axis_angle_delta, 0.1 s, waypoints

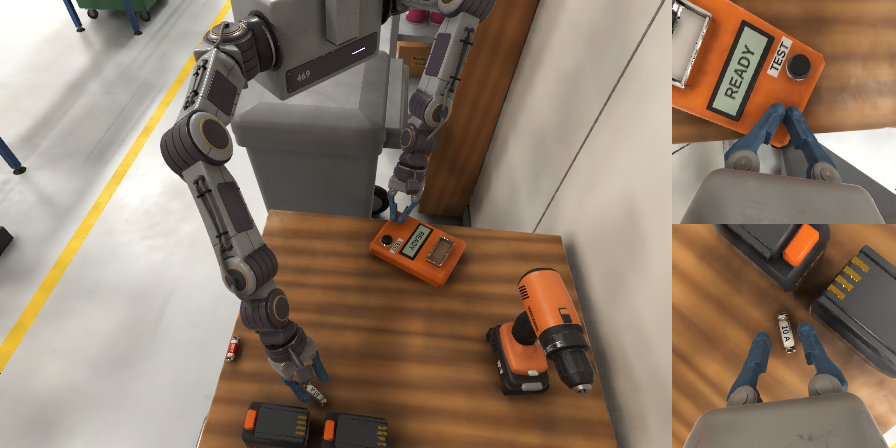R 529 -438 36, 52 6 -85, 10 -99 0, 30. L 369 -60 57, 23 -44 -87, -89 -46 0, 0. Base. Camera 758 -572 791, -49 41 -77, 65 76 -1

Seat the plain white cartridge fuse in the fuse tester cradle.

right position: 0.1 -0.1 -1.3; rotation: -0.07 -0.98 0.18 0.5
left position: 0.1 -0.1 -1.1; rotation: -0.33 -0.52 0.79 0.5
base: 0.0 0.0 0.0
